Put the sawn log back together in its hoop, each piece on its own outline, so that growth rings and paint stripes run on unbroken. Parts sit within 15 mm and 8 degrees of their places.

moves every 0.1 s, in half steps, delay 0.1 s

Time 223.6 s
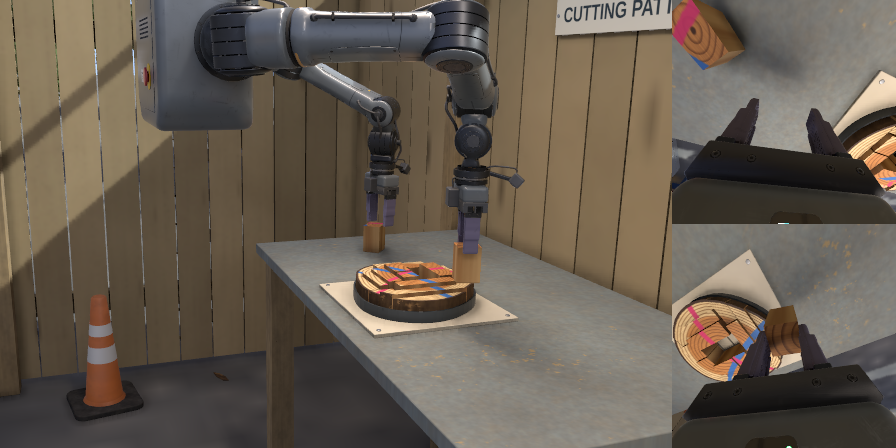C512 R561586599500600500508500400041e544487535 L528600726499600499564500423067e464494732

R449500620500478500500e509500608 L492502618503428499500
R450498619500480500500e503502609 L494500600503438499500
R452498617500480500500e496504609 L496500573501456498500
R454504607500482500500e488506603 L498500545501474498500
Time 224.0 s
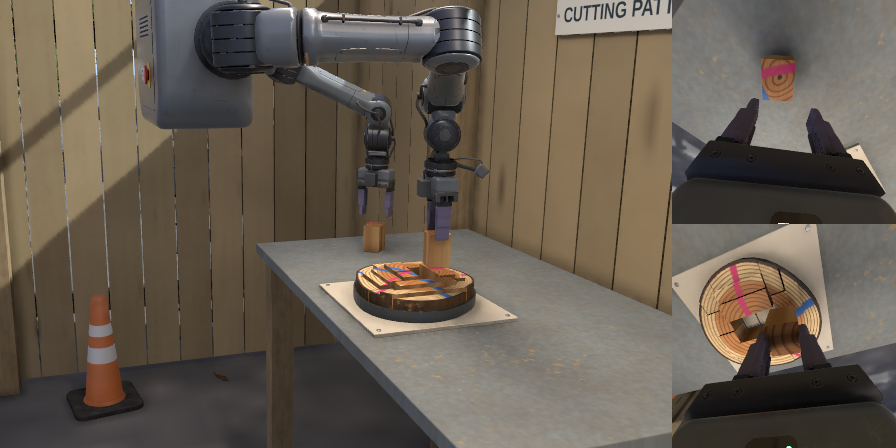C512 R549586626500600500524500403041e544487559 L526600748500600499592500460067e462497733

R460510591500484500500 L498500521500488500500
R472512566501488498500 L501500506500496500500
R484510538503494499500
R493504517502496501500
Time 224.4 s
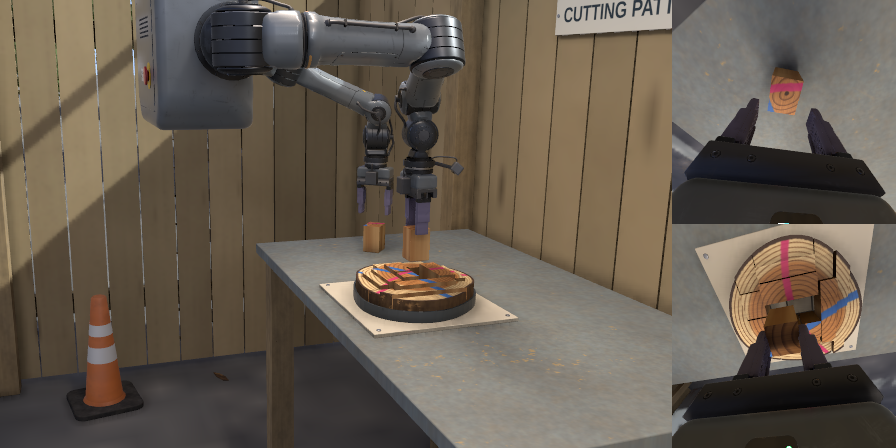C512 R543589641500600500533500405041e541489574 L526600751500600500594500466067e463497732

R498500506500498500500
hold
hold
hold
hold
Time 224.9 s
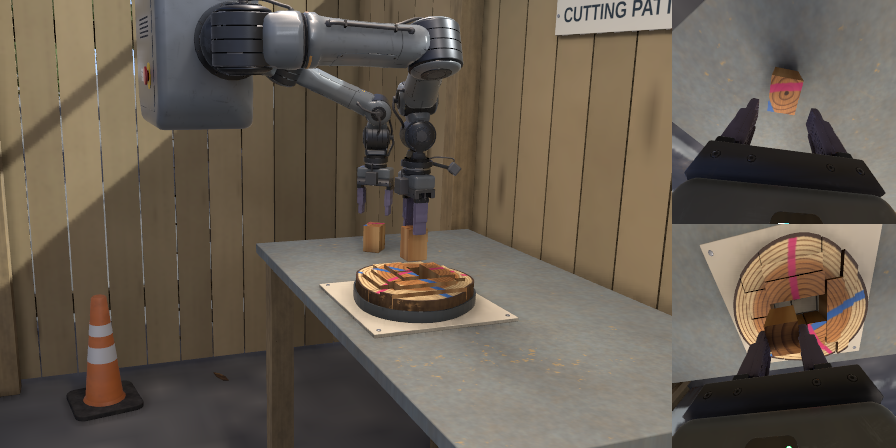C512 R542589642500600500533500406041e540490575 L526601751500600500594500465067e463497732

hold
R502506501 L500508500
R502514501498500499500 L499516502
R500522500 L497524501
R500528500 L499528502
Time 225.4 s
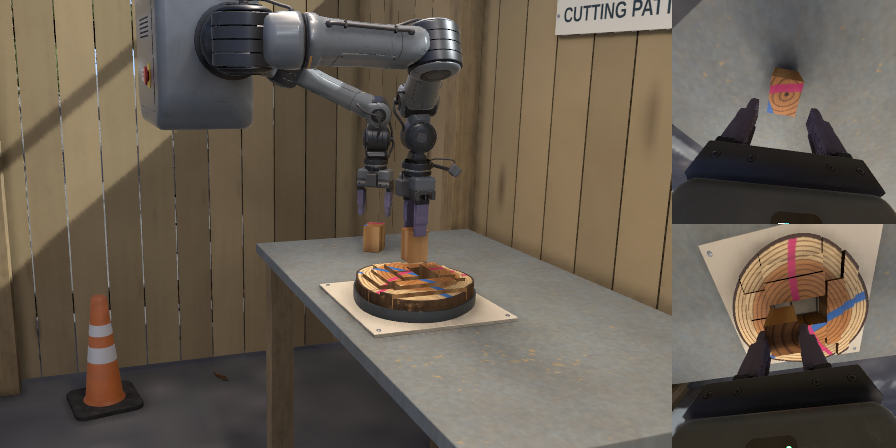C512 R543590642500600500534500406041e540490576 L526602751500600500594500465067e463498732

R501534498 L500530500
R500540500 L501526498
R500542500 L500518500
R500542500 L499510502
